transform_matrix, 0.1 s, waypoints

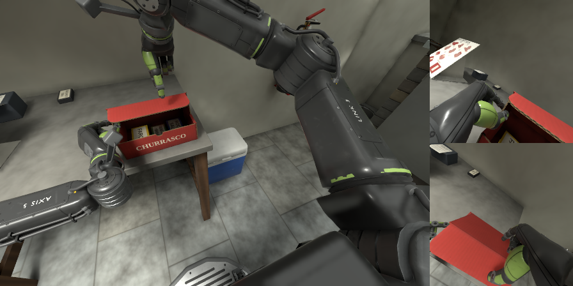R 547 -45 209, -12 6 -99, 99 4 -12, 50, tips 15 2 125, 14 91 126, 7 44 74, -10 40 66, -21 39 60. L 550 106 120, 89 -38 -27, -45 -82 -34, 0, tips 17 -38 124, 16 -54 125, 7 -45 62, -10 -43 56, -22 -42 51. Base. Camera 96 -30 423, 65 -26 -72, -38 -93 0
right matrix: -0.035 0.992 -0.122 0.547 0.997 0.043 0.065 -0.045 0.069 -0.119 -0.990 0.209; gripper: 0.050; thumb: 0.015 0.002 0.125; index: 0.014 0.091 0.126; middle: 0.007 0.044 0.074; ring: -0.010 0.040 0.066; little: -0.021 0.039 0.060
left matrix: 0.092 -0.453 0.887 0.550 -0.425 -0.823 -0.376 0.106 0.900 -0.342 -0.269 0.120; gripper: 0.000; thumb: 0.017 -0.038 0.124; index: 0.016 -0.054 0.125; middle: 0.007 -0.045 0.062; ring: -0.010 -0.043 0.056; little: -0.022 -0.042 0.051
base: 0.000 0.000 0.000

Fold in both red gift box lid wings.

right matrix: -0.194 0.957 -0.214 0.553 0.977 0.170 -0.126 -0.002 -0.085 -0.233 -0.969 0.195; gripper: 0.058; thumb: 0.015 -0.002 0.125; index: 0.015 0.096 0.126; ring: -0.010 0.040 0.065
left matrix: 0.112 -0.462 0.880 0.551 -0.440 -0.817 -0.373 0.107 0.891 -0.345 -0.295 0.114; thumb: 0.017 -0.036 0.124; index: 0.016 -0.056 0.125; middle: 0.007 -0.045 0.063; little: -0.021 -0.041 0.052
